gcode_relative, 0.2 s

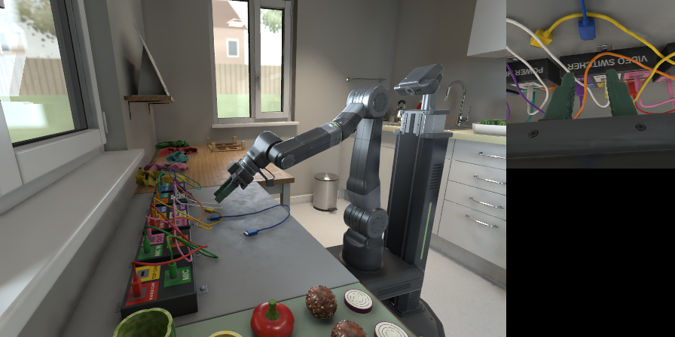R 613 -17 829, 74 -6 -67, 9 100 0, 33. Base. Camera 712 714 1103, -27 -93 -25, -96 28 -2

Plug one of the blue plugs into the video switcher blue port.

G91 G1 X0.6 Y-0.2 Z-1.8
